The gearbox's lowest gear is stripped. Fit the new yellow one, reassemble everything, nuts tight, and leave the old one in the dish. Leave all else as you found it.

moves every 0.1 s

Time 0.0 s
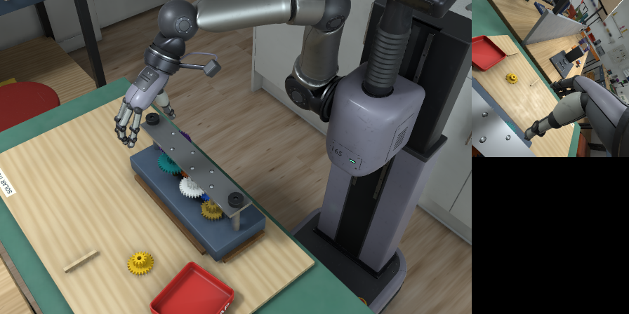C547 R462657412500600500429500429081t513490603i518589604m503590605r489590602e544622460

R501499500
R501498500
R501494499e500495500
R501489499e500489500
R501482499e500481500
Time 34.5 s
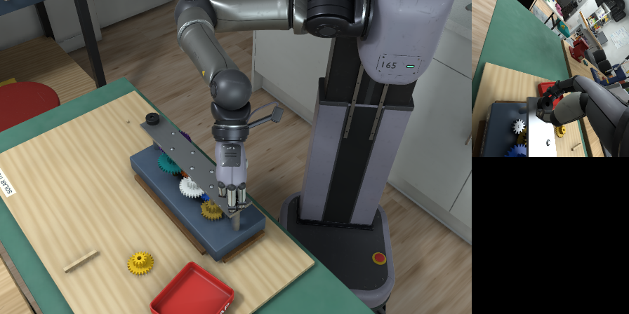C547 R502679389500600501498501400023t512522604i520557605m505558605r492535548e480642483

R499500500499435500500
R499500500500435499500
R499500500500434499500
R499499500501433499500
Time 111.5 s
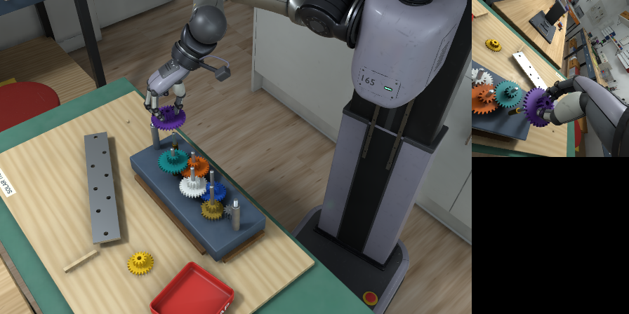C547 R465669438499600500407499463018t513524604i521554605m505555605r492534551e492642520

R454488538500505499500r500500498e514526512
R451496540500506500500t502516495i498492497m500493497e514523511
R459515534500506500500t502518494i498491497m500492497r500501498
R469536525501506501500t502520493i498490497m500491496r500501498
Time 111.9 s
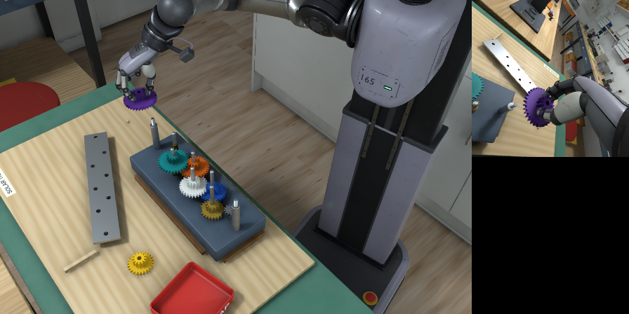C547 R449670451500600499405500470018t513524604i521554605m505555605r492535549e497650524

R478554518501506501500
R483561514501506501500r500501499
R486563511500505500500e512516506
R488562510500505500500e509514503
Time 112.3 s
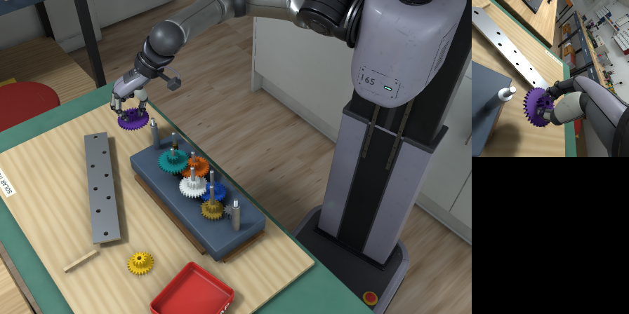C547 R443688456500600500403500475018t513525604i521554605m505555605r492536547e502656527

R490556508500505500500e506511501
R492547506500504501500e504507500
R495534504
R498523502
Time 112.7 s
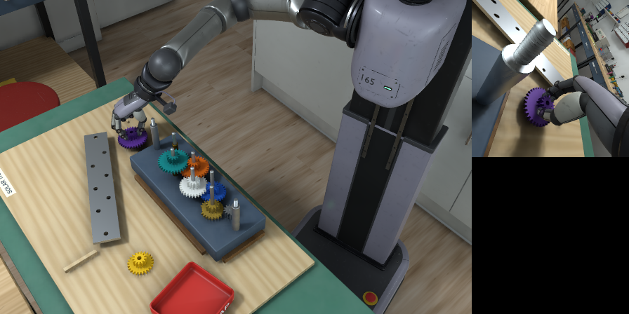C547 R439707459500600500402500480018t513525604i521554605m505555605r492536547e503659527

R500512500500501500500t502516495i498490497m500492497
Rt502513496i498492497m500493497
hold
hold
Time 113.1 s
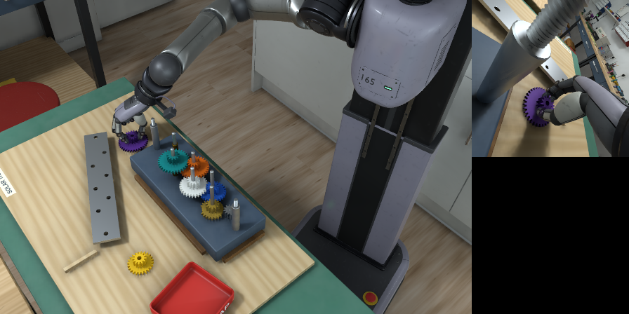C547 R439709459500600500402500481018t514524604i521554605m505554605r492536547e503660527

Rt501514496i498492498m500494498
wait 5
R500499500t500507498i499496499m500497499
Rt500499500i500499500m500499500
Rt500499500i500502500m500501500
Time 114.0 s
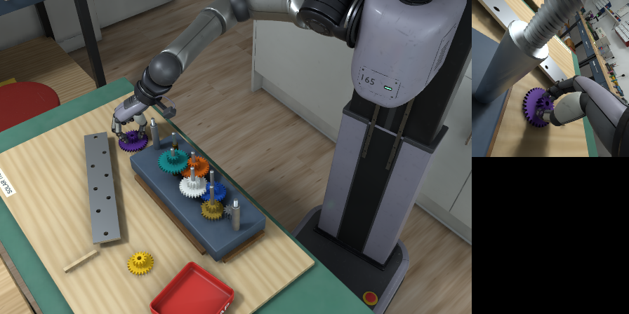C547 R439709459500600500402500481021t513522605i521555605m505555605r492536547e503659527

R501499499t500498500i500503500m500503500
Rt500497500i500504500m500504500
R501496499t500493500i500508500m500508500r500499502
R501485499500498500500r500499504
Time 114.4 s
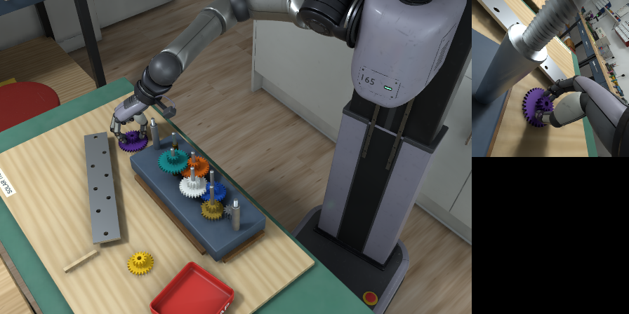C547 R439708459500600500402500481032t513517605i521562605m505561605r492535548e503659527

R503472497500497500500i499504500r500498505
R509458490500493500500r500499505
R515448482500490500500t499500500r500499504e495493499
R520443477500487500500r500500503e492490497
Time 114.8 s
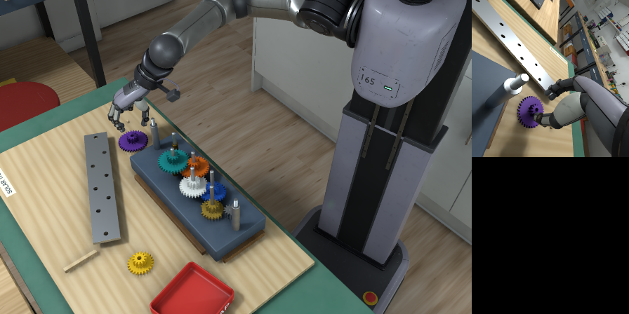C547 R442694455500600500404500472037t513514605i520564605m505564605r492534554e503657527

R522441475500487500500e488487493
R523442472500487500500e484481491
R526448469501487500500
R532467462501487500500
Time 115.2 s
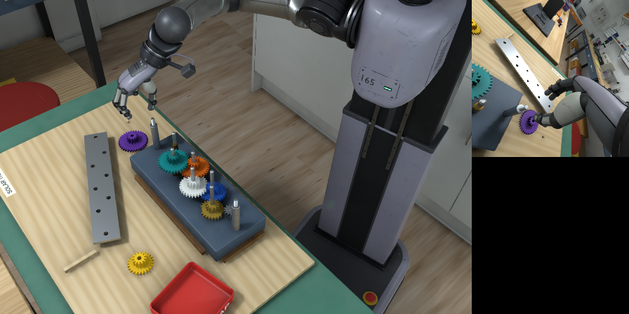C547 R449676447500600500409500459037t512515605i520564605m505564605r492534555e498651525

R538487455500486500500
R542502450500486500500
R541509451500487500500
R533521462500488499500
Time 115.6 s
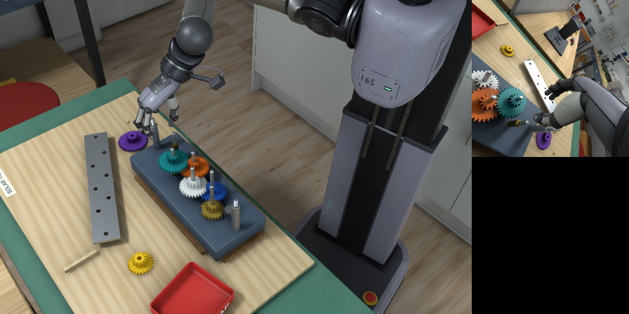C547 R465675429499600501418500443037t512515605i520564605m505564605r492534555e491637518

R522532475499489499500
R511537488499491499500
R505535496499494500500
R502523499
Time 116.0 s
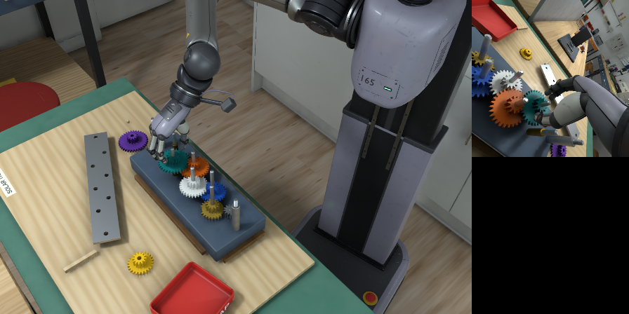C547 R468687424500600500424500435037t512515605i520564605m505564605r492534555e488632515

hold
R501503499500499500500
hold
hold
Rt500505500i500496500m500496500
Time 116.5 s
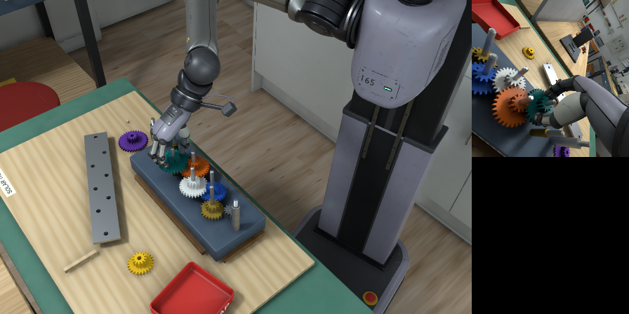C547 R469688424500600500425500434037t512515605i520564605m505564605r492534555e488632514

R501500500i500495500m500495500
Rt500505500i500495500m500495500
Rt500505500i500494500m500495500
Rt500504500i500494500m500495500
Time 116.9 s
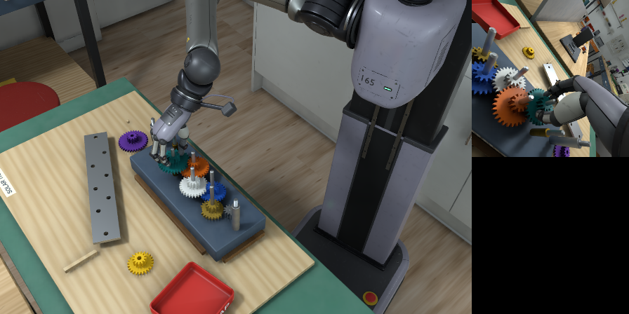C547 R469689424500600500424500434025t512520605i520558606m505558605r492534555e488633514

Rt500505500i500494500m500495500
Rt500500499i500499500m500497500
Rt501508498i499495499m500497499
Rt502516495i499492497m500494497r500500498
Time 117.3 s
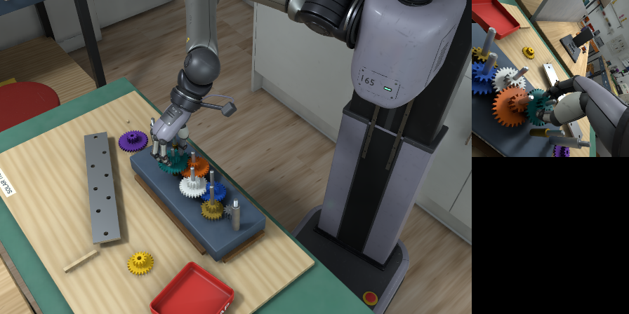C547 R469689424500600500424500434022t513521604i520556606m505556606r492534555e488632514

R501499499
R501497499t501515496i499491497m500493497r500500497
R501493499
R501482499r500500498
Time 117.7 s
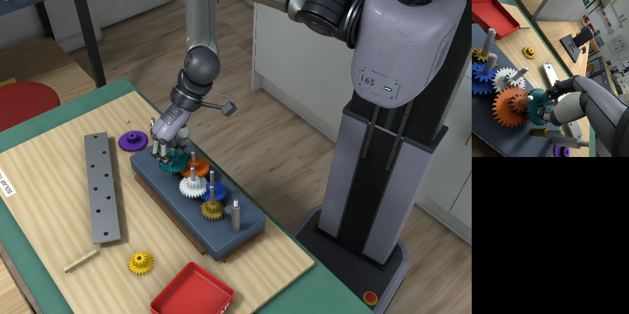C547 R469688424500600500424500434019t513524604i521554605m505555605r492534552e488632514

R501470500r500500498
R500458500500502500500
R497454500500503500500i498492498r500500498
R480470503500506500500
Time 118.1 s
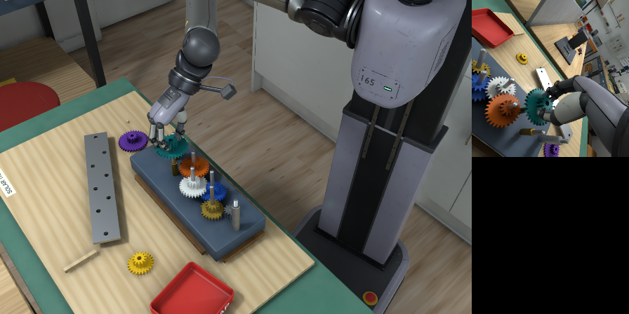C547 R468675424500600500423500436018t512524604i521554605m505555605r492534550e489632515

R460493506500508500500r500500498
R446513509500509500500r500501498
R441523510500509500500
R441528510500509500500t502516495i498491497m500493497
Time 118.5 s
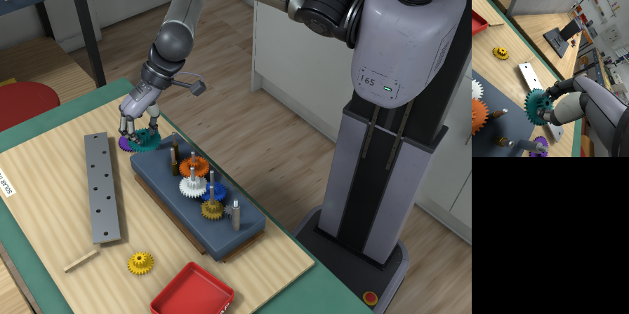C547 R455675426500600500418500443018t512524604i521554605m505555605r492535548e488630514

R441529510500510501500t502518494i498490497m500492497r500501499
R441529509500510501500t502520493i498489496m500491496
R440529509500510501500
R440530509500509501500
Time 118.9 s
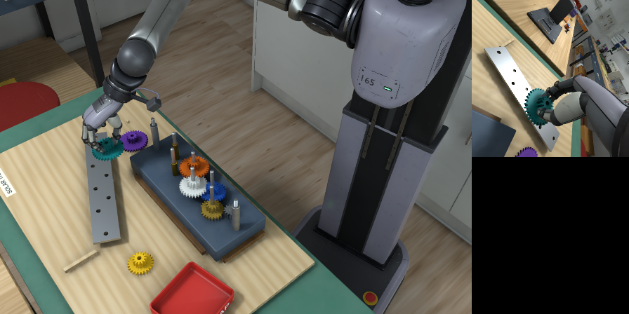C547 R433685430501600500412501453018t513524604i521554605m505555605r492536547e485624506

R441530510500509501500
R442530509500509501500
R445530509500509501500
R456531506500508501500
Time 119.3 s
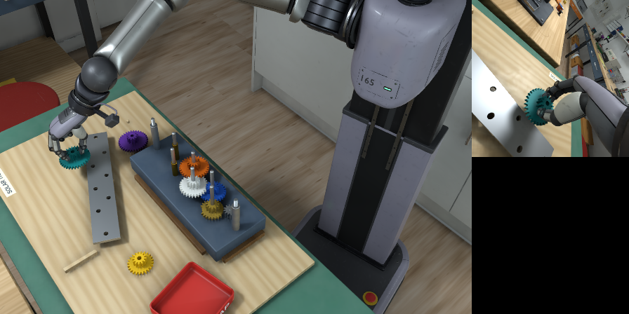C547 R410698434501600500407501464017t512524604i521554605m505554604r492536547e481624491

R469531504500507502500
R483527502500505502500
R493521501
R499512500t503517495i498491498m500492498
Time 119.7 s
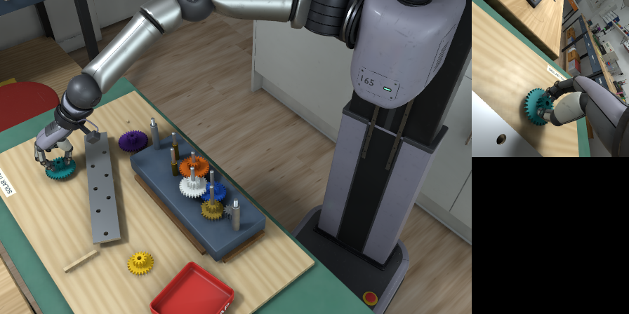C547 R401708435500600500405500470017t512524604i521554605m505554604r492536547e480631480

Rt502514496i498492498m500494498
hold
hold
hold
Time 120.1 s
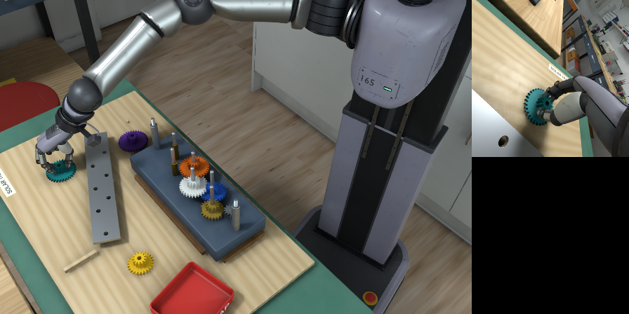C547 R401709435500600500404500470018t513524604i521554605m505555605r492536547e480632480

hold
R502499501
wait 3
Rt501511497i498494498m500495498
R502498500t500504499i499498499m500498499
Rt500499500i500501500m500501500
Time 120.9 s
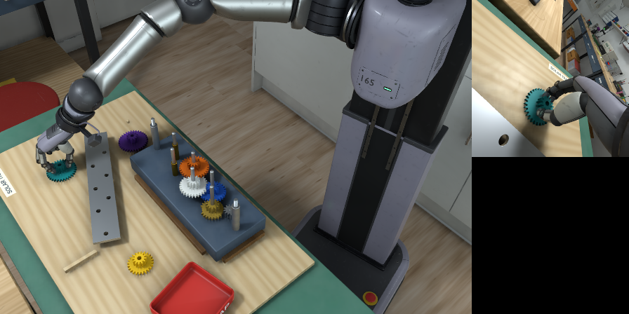C547 R401709435500600500404500470020t513523604i521555605m505555605r492536547e480632480

Rt500498500i500502500m500502500
Rt500497500i500503500m500503500
R501497500t500496500i500504500m500504500
R502485500t500493500i500508500m500508500r500499504
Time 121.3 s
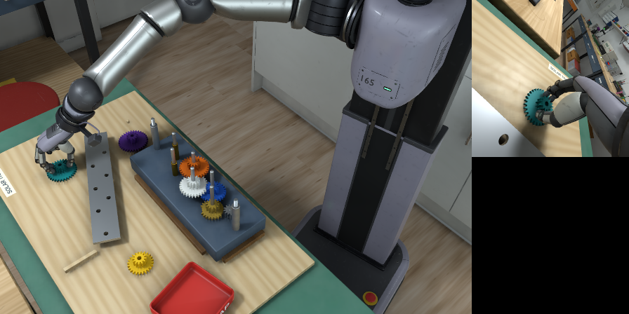C547 R401709435500600500404500470026t513520604i521558605m505558605r492536547e480632480

R506473500t500495500i500506500m500506500
R523468497500499500500i499503500r500499505e503478527
R542469494500498500500r500499505
R556471491500497500500
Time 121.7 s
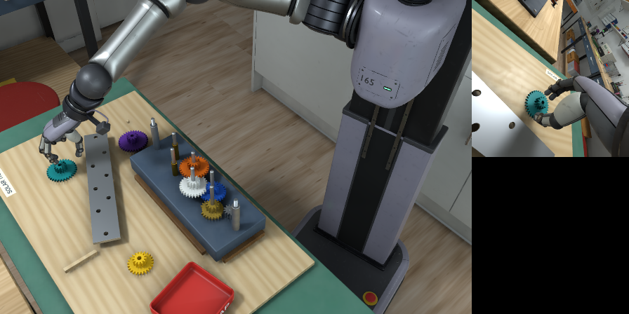C547 R408700434500600501405500469037t512515604i520564606m505564605r492534553e481625488

R562471489
R563472489500497500500r500500501
R563472489500497499500
R563472489500497499500
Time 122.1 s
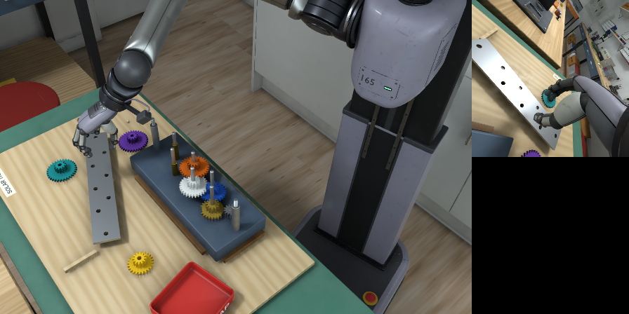C547 R432689430499600500406499466037t512515604i520564606m505564605r492534555e484620502

R563472489500497499500e508508525
R563472489e506508519
R562472489500497499500
R562473489501497500500
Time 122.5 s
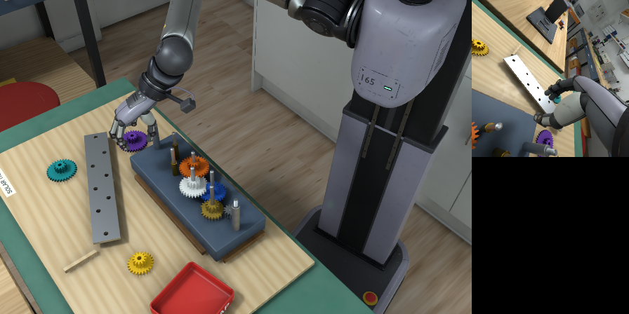C547 R453679426499600499407499463037t512515604i520564606m505564605r492534555e487623509

R563476489501497499500
R563485489501497499500
R560498490501497499500
R546521492501497499500
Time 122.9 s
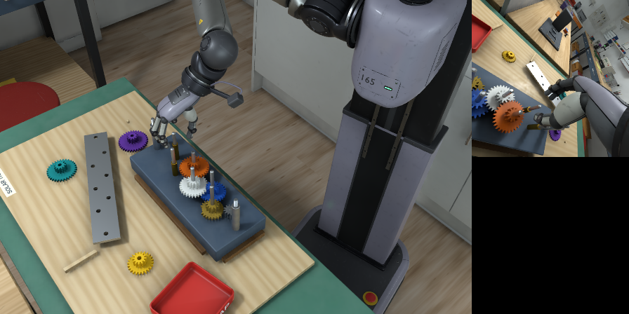C547 R474675423499600500409499459037t512515604i520564606m505564605r492534555e487618508

R530539495500497499500
R514545497
R506539499
R502524500500499500500
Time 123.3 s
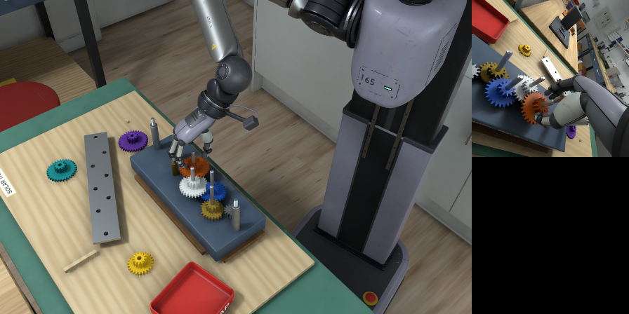C547 R479689422500600500409500458037t512515604i520564606m505564605r492534555e485617501

hold
hold
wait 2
R501500499
R501500499500501500500t500505500i500494500m500495500
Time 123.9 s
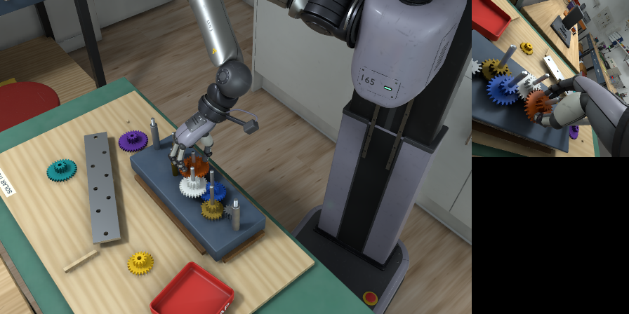C547 R480691422500600500410500457037t512515604i520564606m505564605r492534555e485617500

R501500498500502500500
R500500499500503500500i500494500m500495500
R500500499t500504500i500494500m500495500
Ri500494500m500495500
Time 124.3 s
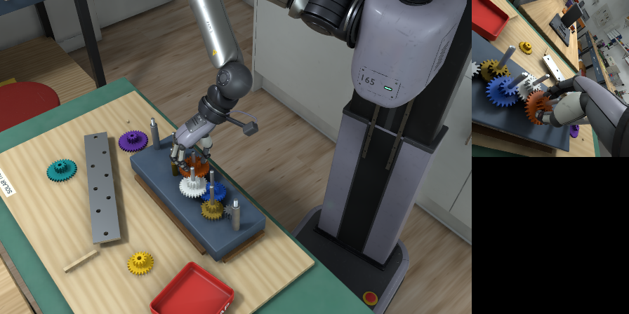C547 R479691422500600500409500459026t513519604i520557606m505559605r492534555e485617499

Rt500504500i500494500m500495500
Rt500499500i500498499m500499500
Rt501508498i499495498m500497498
Rt501516495i499492497m500494497r500500498
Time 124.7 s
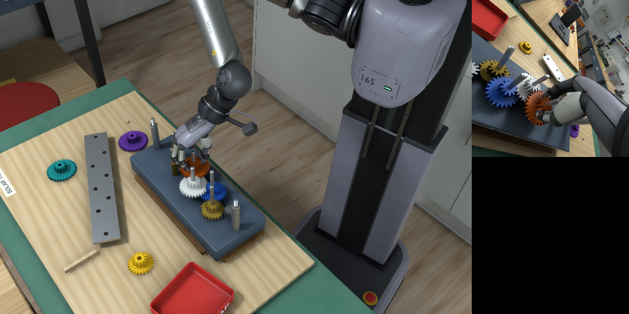C547 R479691422500600500408500460021t513521604i520554605m505555605r492534555e485617499

Rt502522493i498489496m499491496
R502498500t501517495i498491497m500493497r500500497
R501496499t502513497i498492498m500494498
R501488499r500500498
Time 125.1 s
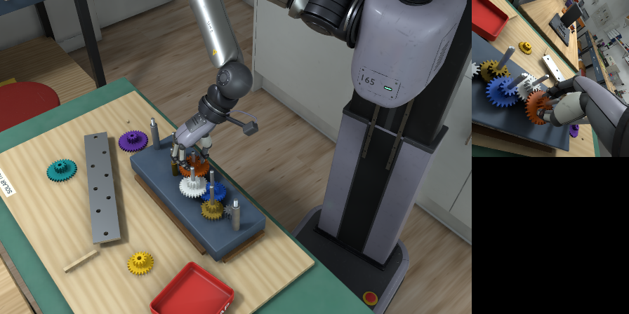C547 R479690422500600500409500460019t512523604i520554605m505555604r492534552e485616499

R501477500i499491498r500500498
R501465500r500500498
R501456500e506497514
R494457498r500500498e505498512
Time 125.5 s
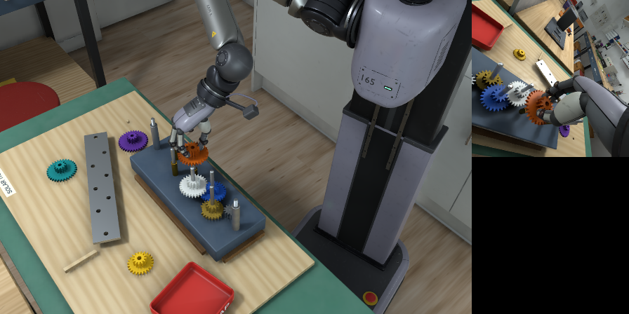C547 R479678422500600500409500460019t513523604i521553606m505554604r492534550e486615503

R481465496
R464480494501499500500
R450496492r500501499
R443510491
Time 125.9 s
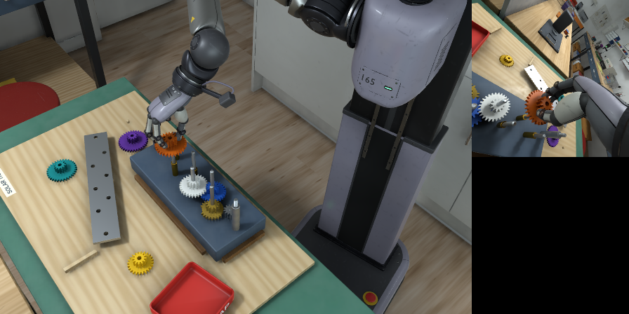C547 R466672420501600500409501459019t513523604i521553606m505554604r492534548e487615505

R442520490500499501500t502515496i498491497
R443526490t502517495i497490496m500493498r499501499
R443529491t502519494i497489496
R444530491499499501500m500492497r500501499
